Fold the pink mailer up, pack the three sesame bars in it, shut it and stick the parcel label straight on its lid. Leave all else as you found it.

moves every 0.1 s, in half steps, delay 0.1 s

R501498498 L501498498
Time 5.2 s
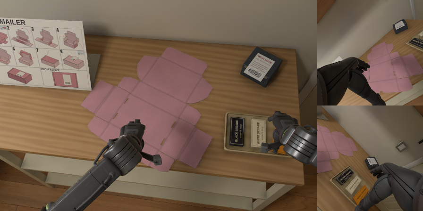C563 R571723333500600500506500600080t513490603i518589604m503590605r489590602l476588586e626680258 L474719328500600500493500400081t513510603i518411604m503410605r489410602l476412586e419687251

R501494498 L501494498
R501484498e499486502 L501484498e501484503
R502468496e499470502 L502468496e501468503
R502452496e499454502 L502450496e501452503
R502438496e497446501 L502438496e504444502
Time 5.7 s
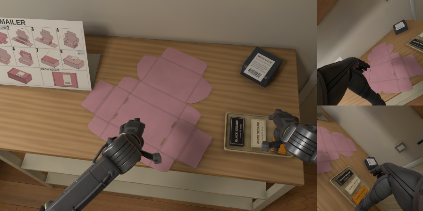C563 R571720333500600500506500600080t513490603i518589604m503590605r489590602l476588586e625678258 L474715328500600500493500400081t513510603i518411604m503410605r489410602l476412586e420685251

R501436498e497446501 L502436496e504444502
R499440497e497448501 L501440498e504446502
R499446497e499450502 L501444498e501448503
R501448498e499448502 L501446498e501448503
R501446498e499448502 L501446498e501446503
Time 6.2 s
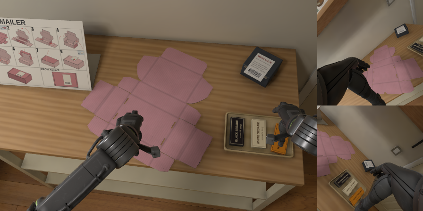C563 R571707333500600500506500600080t513490603i518589604m503590605r489590602l476588586e625667258 L474703328500600500493500400081t513510603i518411604m503410605r489410602l476412586e420674251

R502446496e499448502 L501446498e501446503
R502444496e499448502 L501446498e501446503
R502446496e499448502 L502446496e501446503
R501452498e499450502 L502452496e499448502
R501464498e500454504 L502462496e499454502
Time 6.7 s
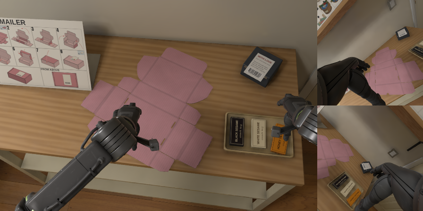C563 R571696333500600500506500600080t513490603i518589604m503590605r489590602l476588586e625656258 L474692328500600500493500400081t513510603i518411604m503410605r489410602l476412586e420662251

R501478498
hold
hold
hold
hold
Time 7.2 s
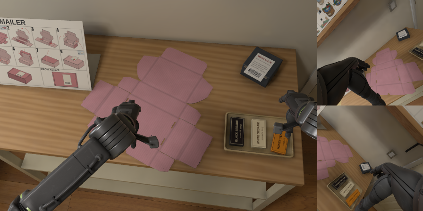C563 R571693333500600500506500600080t513490603i518589604m503590605r489590602l476588586e625650258 L474688328500600500493500400081t513510603i518411604m503410605r489410602l476412586e419657251

hold
B500502499
B502507497
B504514494
L494500499 B506521491
B508529487
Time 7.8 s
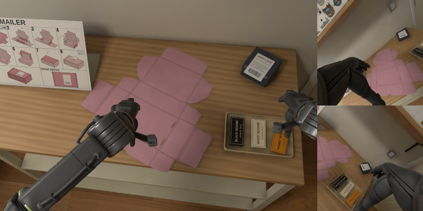C563 R570693334500600500508500600080t513490603i518589604m503590605r489590602l476588586e623650258 L473688330500600500492500400081t513510603i518411604m503410605r489410602l476412586e417657253

B511536484
B512543482
B514548479
B516553477
B517557475
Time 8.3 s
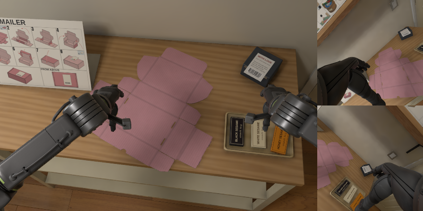C563 R557692339500600500514500599080t513490603i518589604m503590605r489590602l476588586e607650259 L460688341500600500486500401081t513510603i518411604m503410605r489410602l476412586e401657267

R498500499 B518561473
B519564472
B519566471
B520567471
B520567470
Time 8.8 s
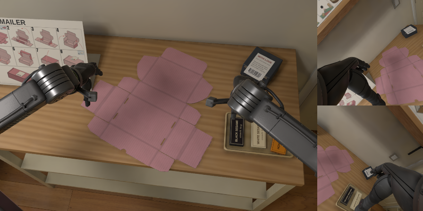C563 R539693348500600500524500597080t513490603i518589604m503590605r489590602l476588586e582650264 L442688360500600500476500403081t513510603i518411604m503410605r489410602l476412586e378657291

B520566471
B519565472
B518563473
B517559474
B517555476
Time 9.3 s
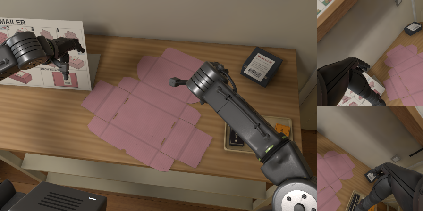C563 R519693361500600500535500594080t513490603i518589604m503590605r489590602l476588586e550650273 L425688384500600500465500406081t513510603i518411604m503410605r489410602l476412586e351657326

B515550478
B513544480
B511538483
B509532486
B507525489
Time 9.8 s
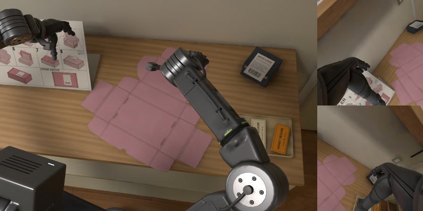C563 R510693369500600500541500591080t513490603i518589604m503590605r489590602l476588586e536650278 L417688398500600500459500409081t513510603i518411604m503410605r489410602l476412586e340657343

B505517492
B503510496
hold
hold
hold
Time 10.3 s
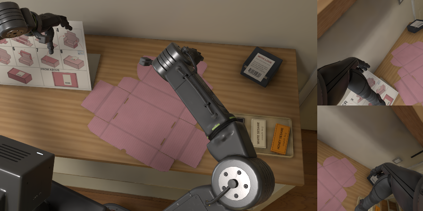C563 R507693372500600500543500590080t513490603i518589604m503590605r489590602l476588586e530650281 L414688402500600500457500410081t513510603i518411604m503410605r489410602l476412586e336657351

hold
hold
hold
Li499500500m500504500r500501500
Li498500500m500524497r500515501l500505502
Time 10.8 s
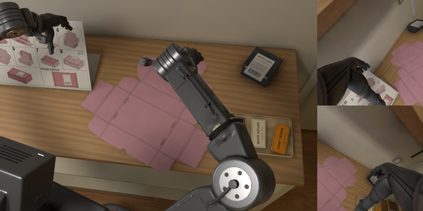C563 R507693372500600500543500590080t513490603i518589604m503590605r489590602l476588586e530650281 L414688402500600500457500410081t513510603i518411604m503411605r489410602l476412586e336657350

Li496500500m501545480r500540492l503528506
Li496500500m501546466r502553468l506550491
Lm501528462r502540454l506549467
Lm501510476l502528460
Lr501502482l501506474
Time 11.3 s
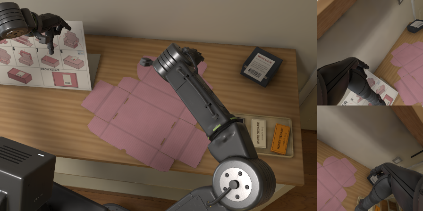C563 R507693371500600500543500590080t513490603i518589604m503590605r489590602l476588586e530650281 L415688402500600500457500410061t513510603i513412604m505462569r491466566l481467569e336657350

Lm500501496l501498490
Ll500499497
Ri499500500m500496500r500499500 Lr500500499l501500498
Ri498500500m500476497r500485501l500495502 Ll500500499
Ri496500500m501455480r501459492l503472506
Ri496500500m502454466r502447467l506450491
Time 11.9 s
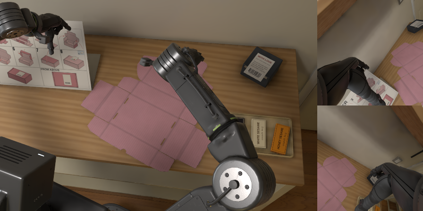C563 R507693371500600500543500590080t513490603i517589604m503583605r489586603l476587586e530650281 L415688402500600500457500410060t513511603i513412604m505464562r492466556l482467551e336657350

Rm501472462r502461457l506451467
Rm501490475r501484465l502473462
Rr501497484l501494474
Rr500499494l500502490
R501504494500498500500t500502501i500498501r500500496l500500495 L500504496500504500500t500498501i500502501
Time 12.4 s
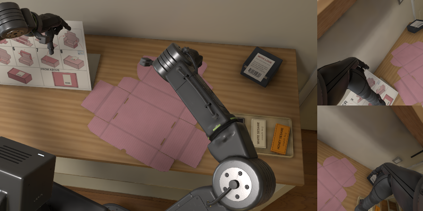C563 R507693371500600500543500590060t513489603i513588604m505537564r491534560l482532555e530650281 L415688402500600500457500410060t513511603i513412604m505464562r492466556l482467550e336657350

R496544474504478500500t500507501i500493499m500500499 L504546486502526496500t500493501i500507499
R489592450506456501500t500510498i500488494 L507600475503554493500t500490498i500512494
R486632428510438502500t500512494i500488490e573580434 L509642465504574491500t500488494i500512490
R482646420510430502500i500489488e571590428 L511658461507584490500i500511488
R482650416512428503500i500497494e562598427 L511662461505588489500i500503494
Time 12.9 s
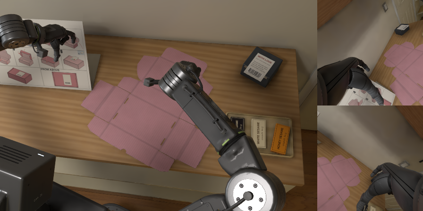C563 R506705366500600503524497597044t512499602i513575600m505537562r491534556l482532550e537657275 L416701399503600501437503423044t512501602i513425600m505464562r492466556l482467550e330666352

R480652415512426503500i500497495e553600429 L509662460506588487500i500503495
R480652417512426503500t499496491i500498498e544610434 L509662460506588487500t499504491i500502498
R481652418510426502500t499500488e535612439 L508664462506588487500t499500488
R486656422510428502500e525610448 L510666463505588489500
R491658426510428502500t500503494e515600461 L510668463505584489500t500497494
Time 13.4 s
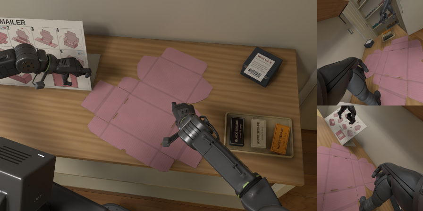C563 R502737349496599510471489595034t513506597i513568591m505537562r491534556l482532550e549678260 L418736391510599500403510476034t513494597i513432591m505464562r492466556l482467550e326683354

R498660440508436501500t500504496e510588482 L510668463504568491500t500496496
R507660455504446502500t500505500i501495499r500500499e501578507 L507664464502546495500t500495500i501505499r500500499l500500499
R514662469500456500500t500499500i499500500e498574530 L505662463503530499500t500501500i499500500
R518658479499460497500t500500499i500501500 L505656463502522501500t500500499i500499500
R515616487501472498500 L504612471501516503500t500500499
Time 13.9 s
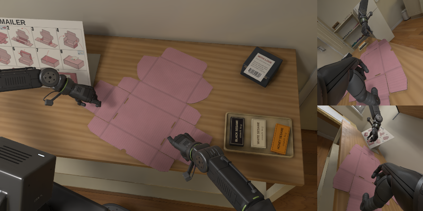C563 R501770338490599510433486573027t513511592i513565591m505537562r491534555l482532550e550697257 L420771384515599496403515521027t513489592i513435591m505464562r492467555l482467550e334697362

R508564492t500501499 L501560483r500500501l501500501
R502520495r500500501
R500502496
L499498497
hold
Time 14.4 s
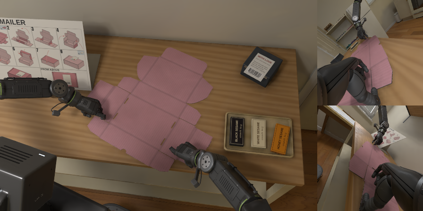C563 R503785336489599509425486564029t513511590i513568591m505537562r492533556l482532550e550706260 L421785381513599496405514528028t513489591i513432591m505464562r492467556l483467550e339704364

hold
L499512502
L499522502
L500526500503500499500
L504520495
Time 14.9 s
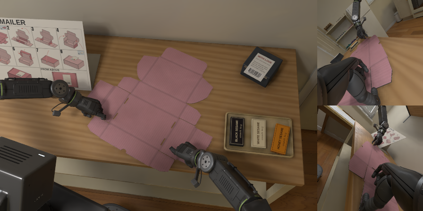C563 R503785336489599509425486564029t513511590i513568591m505537562r492533556l482532550e550706260 L421787381513599496405514528028t513489591i513432591m505464562r492467556l483467550e339705364

L508510491501498498500
L514506484500496500500
L517506477500494500500
L519506471500492500500t501500500
L522506466498490499500t501500500
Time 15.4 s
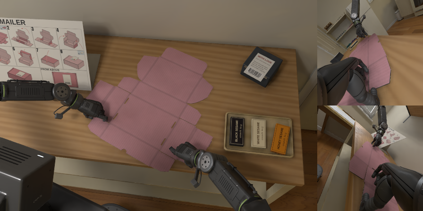C563 R503785336489599509425486564029t513511590i513568591m505537562r492533556l482532550e549706261 L423789380513599497404513526028t512489591i513432591m505464562r492467556l483467550e340706365

L522506464498488499500
L522506466498488499500
L517504470499490497500t504501500
L511504479
Lt505502500
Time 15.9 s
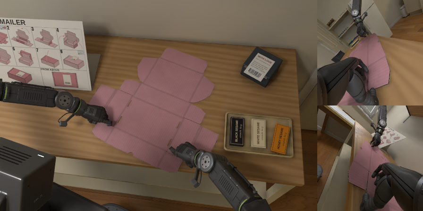C563 R503785336489599509425486564029t513511590i513568591m505537562r492533556l482532550e550706261 L427789374513599498403513519028t510488590i513432591m505464562r492467556l483467550e343703366

hold
Lt505502500
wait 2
L499506493
Lt505502500
R496504498 L497504497
R494516499500502500500 L497504501498502499500
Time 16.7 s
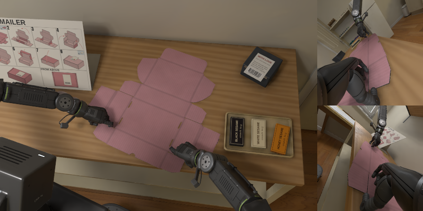C563 R503785336489599509425486564029t513511590i513568591m505537562r491533556l482532550e550706260 L428789373514599499403514518028t513489590i513432591m505464562r492467556l483467550e343703367

R491522500500504500500 L494502504498504499500
R491520500
R488514503 L498502499
R484506506 L507502494500500500500t500503500
R484496506 L510498491
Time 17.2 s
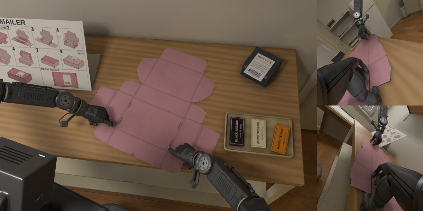C563 R502789337489599509426486566029t513511590i513568591m505537562r492533556l482532550e549707262 L428789374514599498403514520028t516488590i513432591m505464562r492467556l483467550e342704366

R488488503502500501500 L508492492499498497500t499502500
R491478500503502503500 L503482493499498493500t499501500
R492466499507502505500 L503470493498498490500t499499499e484490493
R489458500508504508500t500502499 L505458489499498488500t499498499e484486493
R484450502509504508500 L512450488499496488500t499497499e485484494
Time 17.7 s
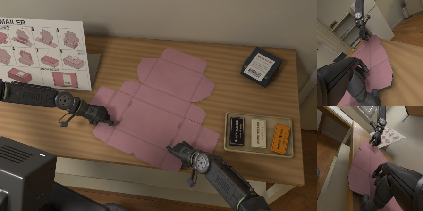C563 R500785337488599511427483566030t512509591i513568591m505537562r492533556l482532550e549706262 L429786373517599497403517519032t514492591i513432591m505464562r492467556l483467550e342703366

R478448506509504510500t501503499 L518448484497496488500t499496499
R470448509510504511500 L526448481497494486500
R462452512510506513500t502503499 L534450478496494483500t501495498
R456456516511510514500t503503499e501482512 L542456473497490481500
R447466521511514514500 L550464471497486481500t502495499
